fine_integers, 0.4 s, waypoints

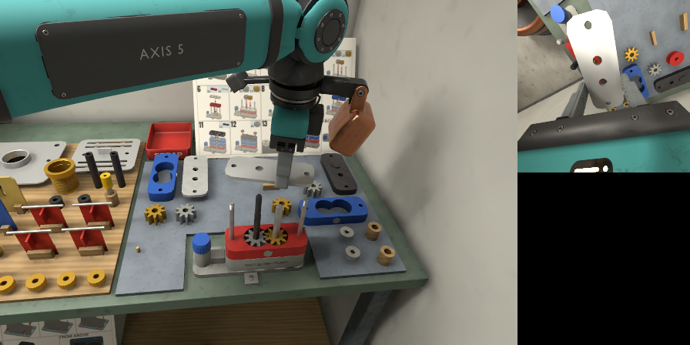R 676 -71 182, 0 1 -100, 79 61 0, 55. Camera 337 -333 512, 57 53 -63, 71 -70 5
67623,-7108,18217,-13872,-28161,-89,5523

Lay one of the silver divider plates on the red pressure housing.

65231,-9648,17779,-10110,-29699,92,4457
